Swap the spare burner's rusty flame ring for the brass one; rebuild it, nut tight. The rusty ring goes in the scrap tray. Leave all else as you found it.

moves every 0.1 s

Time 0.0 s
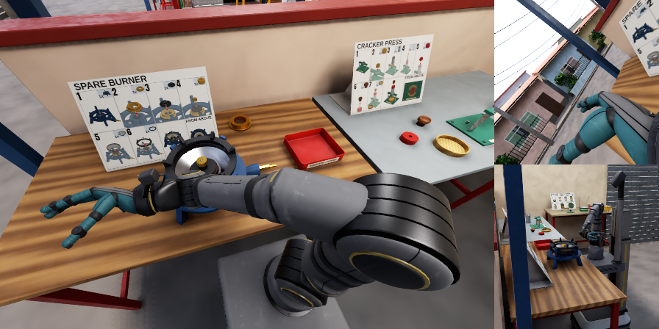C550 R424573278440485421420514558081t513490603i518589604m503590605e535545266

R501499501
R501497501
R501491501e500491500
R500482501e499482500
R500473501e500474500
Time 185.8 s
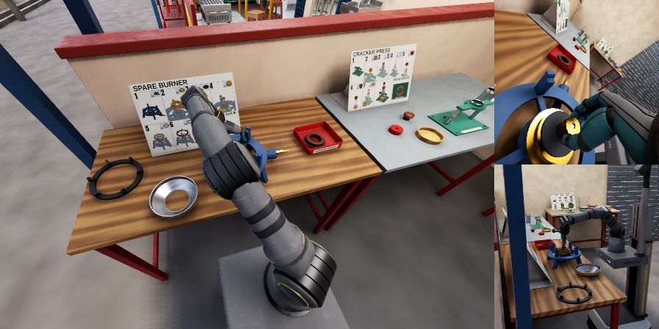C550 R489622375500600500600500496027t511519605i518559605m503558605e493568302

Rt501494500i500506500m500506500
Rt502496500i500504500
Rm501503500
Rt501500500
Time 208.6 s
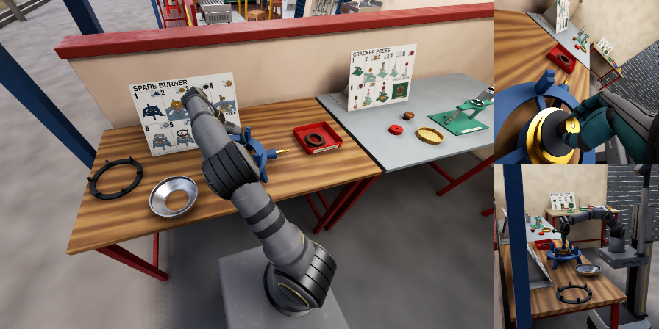C550 R489623375500600500600500496022t512521604i519556606m503555605e493568302

hold
hold
Rt503512498i500492498m500496499
Rt500501500i501499500m500499500
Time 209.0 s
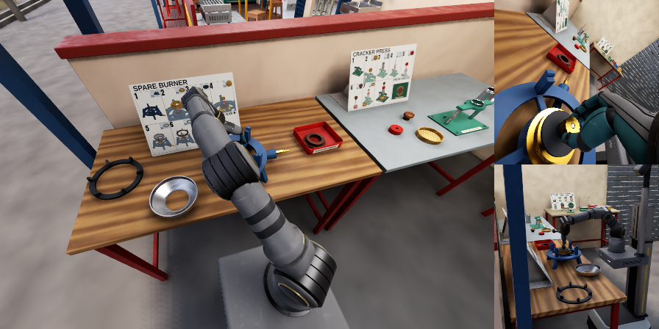C550 R489623375500600501600500495024t512520605i518556606m503555606e493568302

Rt500499500i501501500m500501500
Rt500499500i500501500m500502500
Rt500498500i500502500m500502500
Rt500498500i500502500m500503500
Rt500494499i500508499m500508499
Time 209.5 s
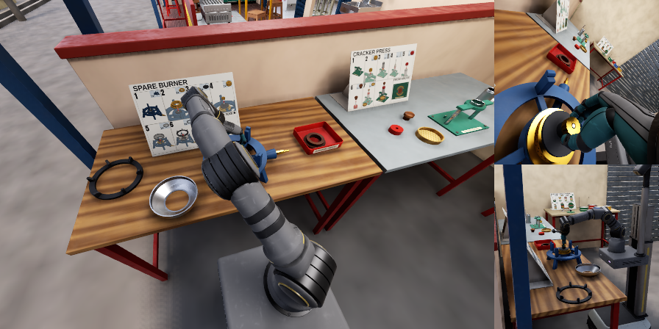C550 R489623375500600500600500496029t512518605i518559606m503558606e493568302

Rt501496499i499506499m500507499
Rt501498500m500504500
Ri500501500
R501499500500490500500
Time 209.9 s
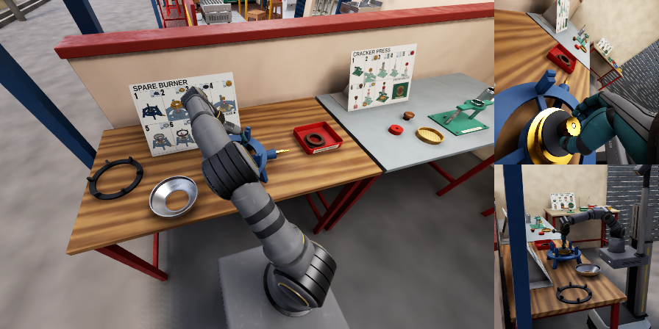C550 R489623375500600500600500496038t513514604i518565605m503564606e493568302

R501499500500470500500i500499500
R501499500500449500500
R501499500500435500500
R500499499500428500500
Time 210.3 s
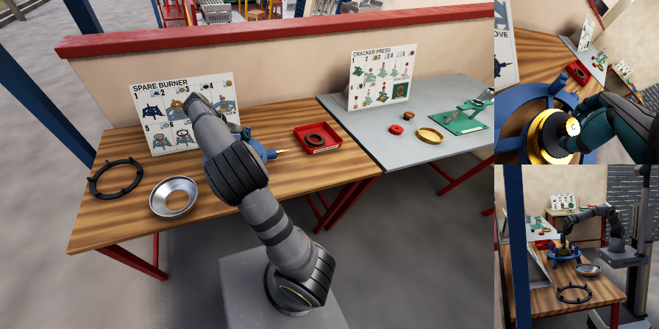C550 R489623376500600500593500536038t513514604i518564605m503564606e497560294

R499500499500426500500
R499500499500426500500
R499500499500427500500
R500500499500430500500
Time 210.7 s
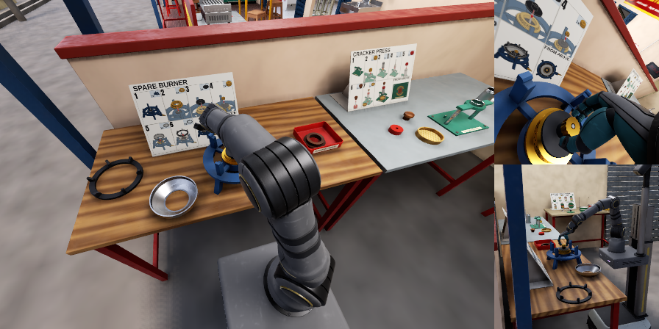C550 R489623376500600499541501591037t513514604i518564605m503564606e512549284

R500499499501437501500
R502498500502443501500
R502498502502448501500e524498504
R502498503502450501500
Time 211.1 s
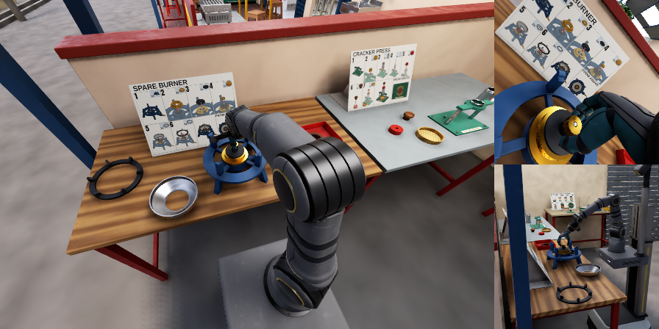C550 R488624375501600498477502597037t513514604i518564605m503564606e522547282

R502497503501450501500
R501497503501445502500e514505524
R499497503501438502500
R499497503500432503500
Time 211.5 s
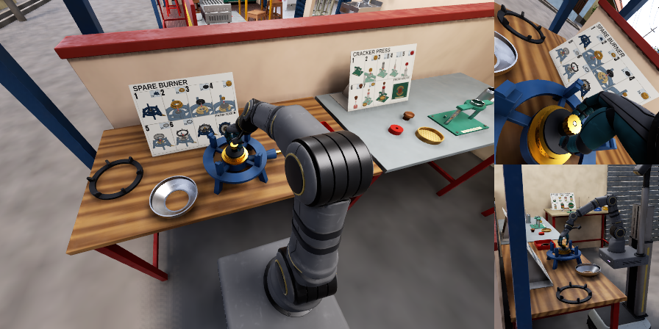C550 R489624375503600499429503570037t513514604i518564605m503564606e526548288

R499497502500428503500
R499497502499426503500
R500498501499425503500
R501499501499425502500
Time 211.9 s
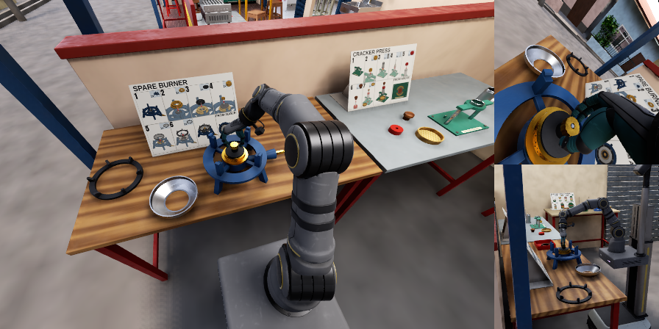C550 R488623375502600501400502500037t513514604i518564605m503564606e528556304

R502500501499426502500
R503500500499436501500
R503501500498457501500
hold
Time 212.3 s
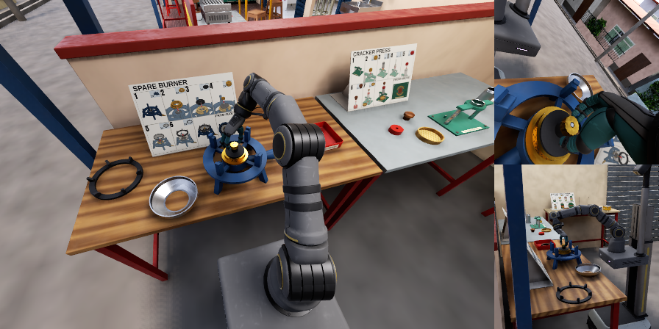C550 R488623375500600501424500435037t513514604i518564605m503564606e526569319

R502500500
hold
hold
hold
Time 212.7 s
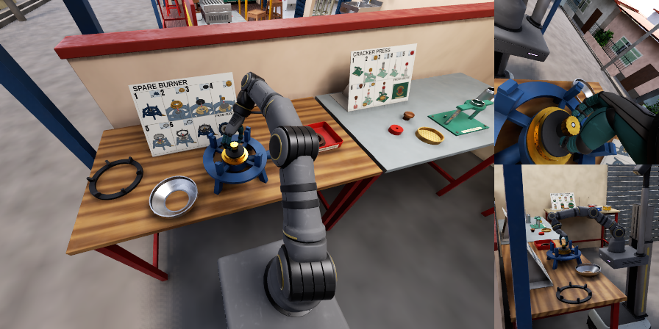C550 R489623375500600500429499430037t513514604i518564605m503564606e525572321

Rt500505500i500495500m500494499
hold
Rt500505500m500494500
Rt500504500i500496500m500495500
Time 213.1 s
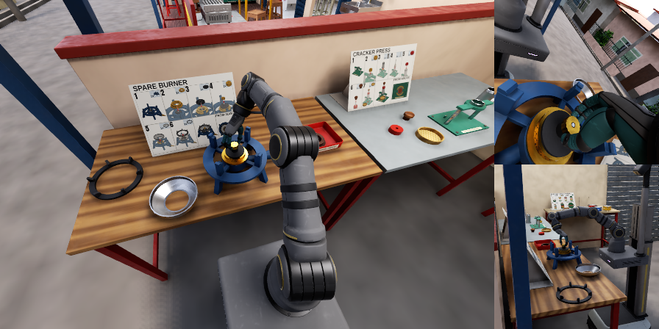C550 R489623375500600499429499430028t513519604i518560605m503558605e525572321

Rt500504500i500501500m500495500
Rt500504500i500501500m500497500
Rt500504499i500496499
Rt501513497i500490498m501495498
Ri500490498
Rt501515496i499490498m501494498
R501500500500510500500t501518494i499489497m500493497
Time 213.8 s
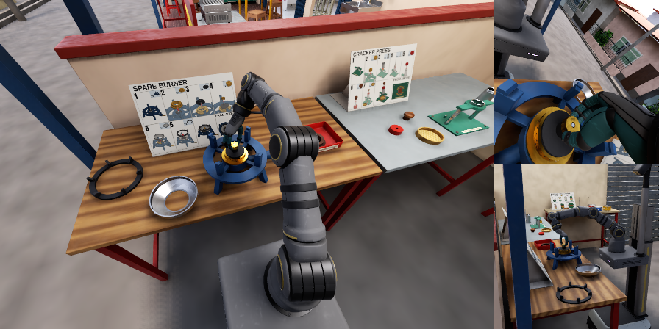C550 R489623375500600499429499430023t513522604i518558605m504556605e525572321

R500499500501530500500t501519494i499488497
R500499500500550500500i499487496m500492497
R500499500500564500500t502519493
R500499500500571500500t502520493
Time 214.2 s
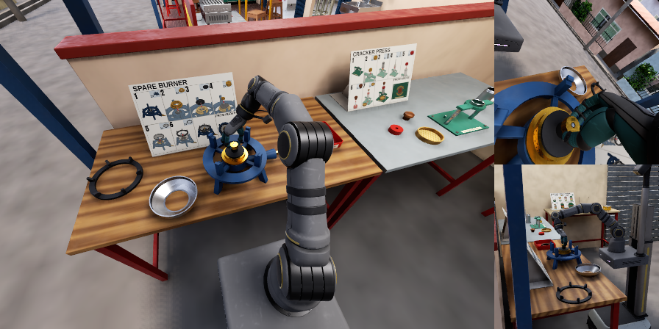C550 R488623375500600500407500464022t513522604i518557605m503555605e528563313

R501499500500573500500t502522492i499487496
R501499500500574500500t502525491i499486496
R501499500500574500500t502528489i499484495m501492497
R501499501501570500500
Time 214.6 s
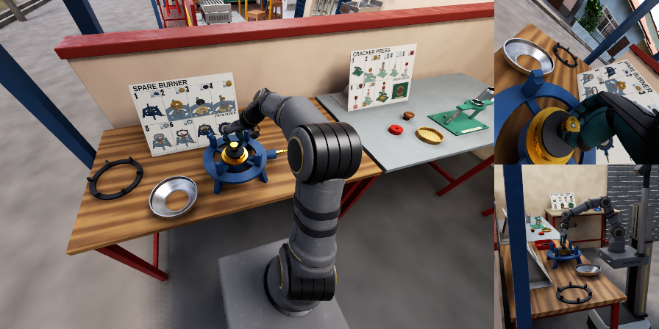C550 R488623375501600499409501540022t513522604i518557605m503555605e528551296

R501499501501563500500
R501499501501556500500
R501499501501552501500
R500499501501549501500
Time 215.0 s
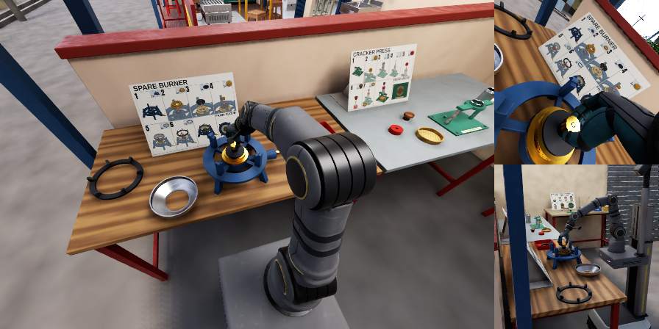C550 R489623375501600499452502587022t513523604i518558605m503556605e526547285

R500499501501548501500
R500499501502542500500
R501499502502530500500t504526490i499482494m500490496
R501499502
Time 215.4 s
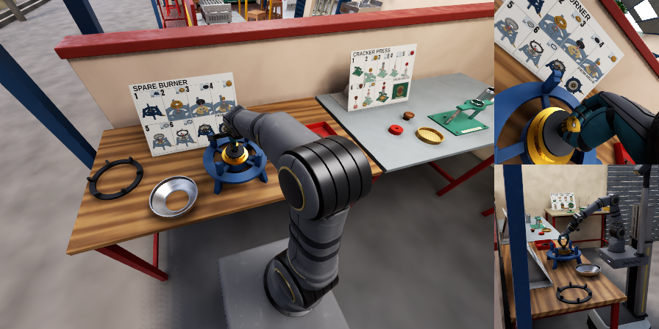C550 R489623375500600500494500600022t511523604i518557605m503556605e523547283

hold
hold
hold
hold
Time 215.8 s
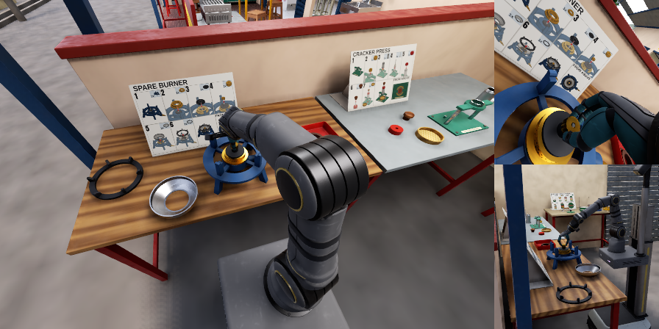C550 R489623375500600501501499600021t512522604i519557605m503556605e522547283

hold
R501499502500508500500
R501499501500516500500
R501499501500523500500t505527489i498483494
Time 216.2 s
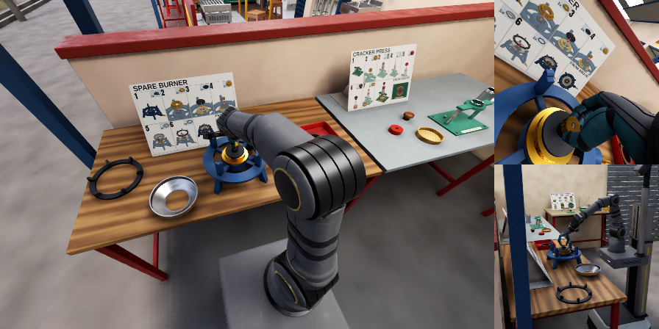C550 R489623375500600500510500600021t512522604i519557605m503555605e522547283

R501499501500526500500
R501499501500527500500
R501499501500526500500
R501499501500519500500
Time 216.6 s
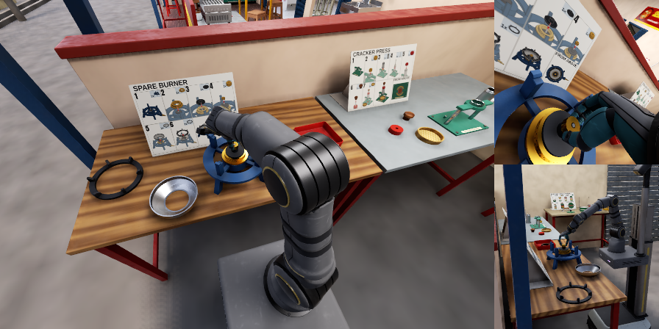C550 R489623375500600500537500593022t513522604i518557605m503555605e518548285

hold
hold
hold
hold
hold
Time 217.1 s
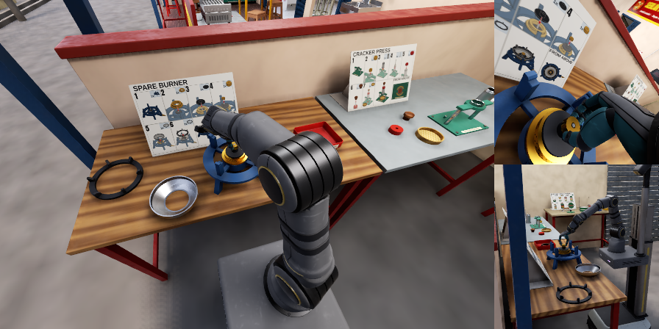C550 R489623375500600501543500590022t513522604i518557605m503555605e517549286

R501499501500509500500
R501499501499517500500
R501499501499523500500
R501499501500526500500
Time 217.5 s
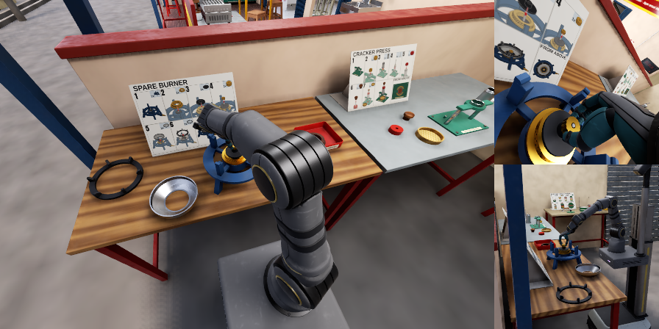C550 R489623375500600500557500582022t512522604i518557605m503555605e515550288

R501499501500527500500
R501499501500526500500
R501499501500519500500
hold
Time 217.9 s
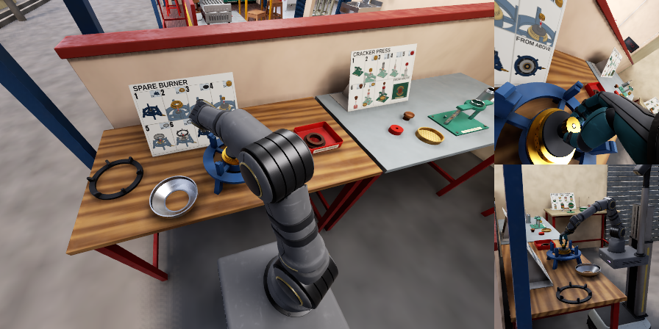C550 R489623375500600500575500566022t510522604i518556605m503556605e511553292

R502499500t508527489
hold
hold
hold
R501499500500508500500t509528489
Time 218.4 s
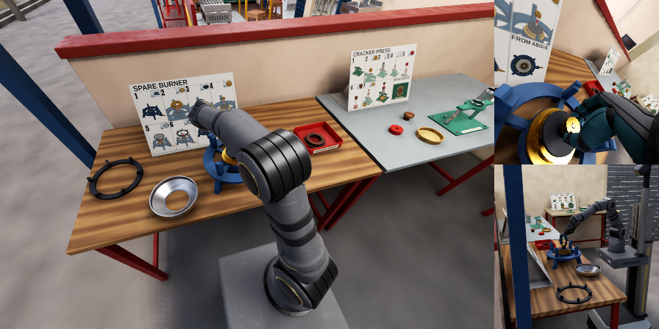C550 R489623375500600500577500564022t510522604i518557605m503556605e510553292

R501499500500515500500
R501499500500521500500
R501499501499522500500
R501499501500517500500
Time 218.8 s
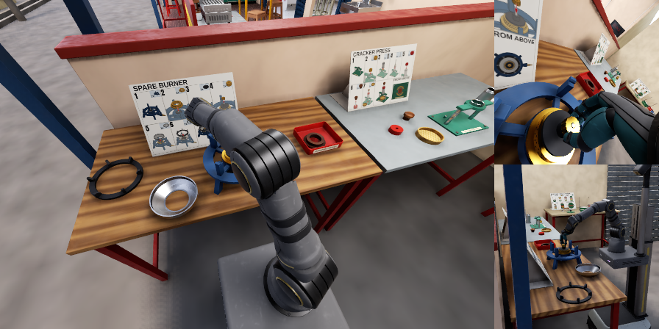C550 R489623375500600500588500548022t510522604i518557605m503556605e507555295

R501499501500511500500t510528489
hold
hold
Rt512528488
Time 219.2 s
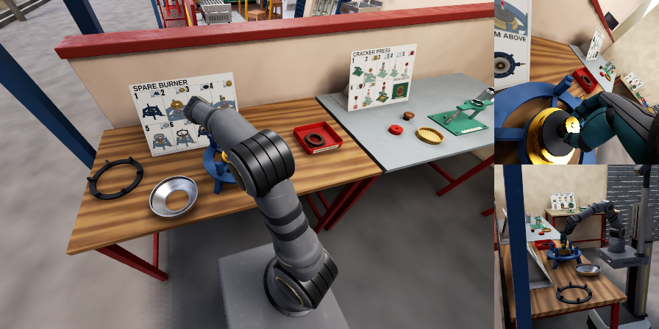C550 R489623375500600500591500542021t510522604i518556605m503555605e506557297

hold
R501499501500501500500
R501499501500507500500
R501499501500513500500
R500499502500518500500t512528489m501492497
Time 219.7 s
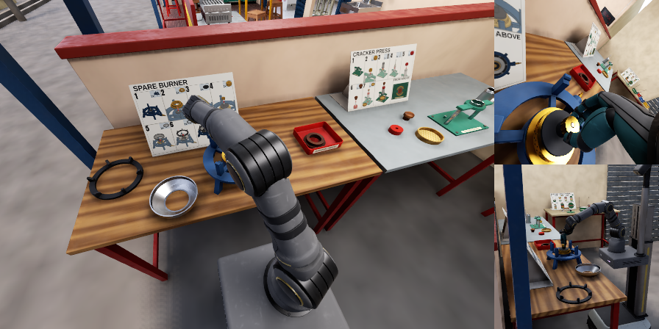C550 R489623375500600500594499535021t510522604i518557605m503554605e505557297

R500499502500519500500
R500499502500515500500
hold
Rt514528488
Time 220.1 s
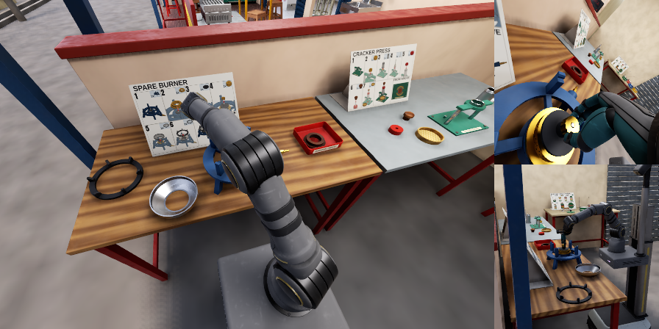C550 R489623375501600500598499521021t510522604i518556605m503555605e502560300

hold
hold
R501499502500509501500
R501499502500515501500
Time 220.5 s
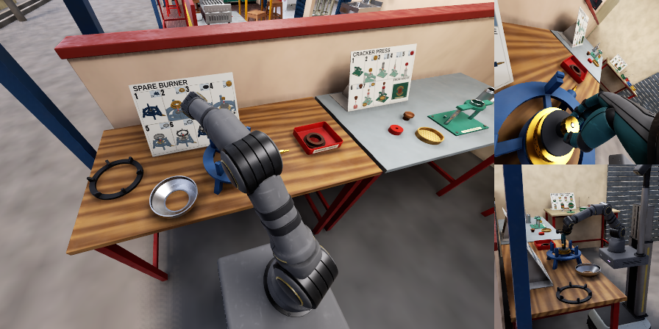C550 R489623375500600500598499517021t510522604i518557605m503555605e502561301

R501499502500515501500
Rt515528488
hold
R501499502500503500500
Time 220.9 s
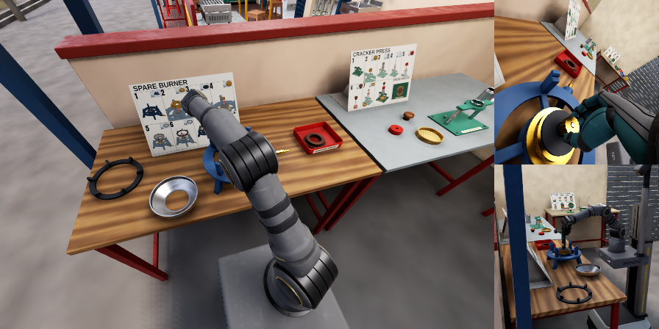C550 R489623375500600500600500508021t510522604i518557605m503555605e501563303

hold
Rt516529488i498483494
hold
R501500501500500500500
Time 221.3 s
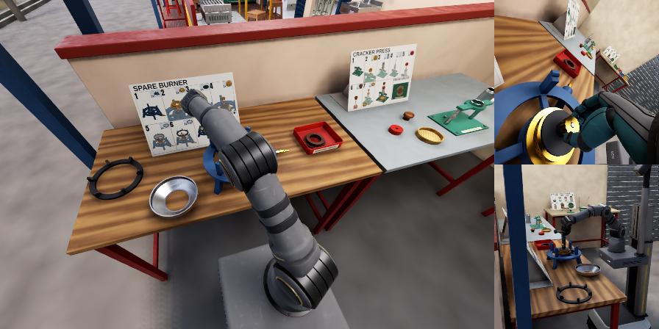C550 R489623375500600500600500507021t510522604i518557605m503555605e501563303

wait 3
Rt513525490i499485495m500494497
Rt506511497i499493498m500497499
Rt500499500i500501500m500501500
Rm500501500
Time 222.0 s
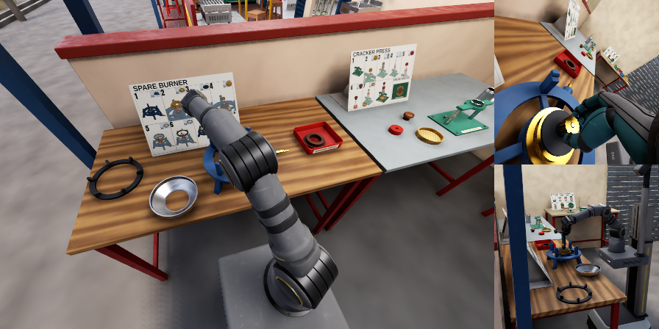C550 R489623375500600500600500507024t509520604i518558605m503556605e501563303

Rt501498500i500502500m500502500
Rt501498500i500502500m500502500
Rt502496500i500504500m500505500
Rt502493500i500506500m500507500
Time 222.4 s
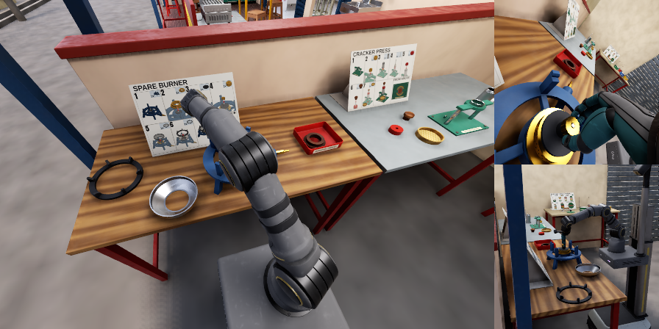C550 R489623375500600500600500507031t511517604i518562605m503559605e501563303

Rt502495500i500504500
Rt501498500i500501500
hold
hold
R501488500t501502500
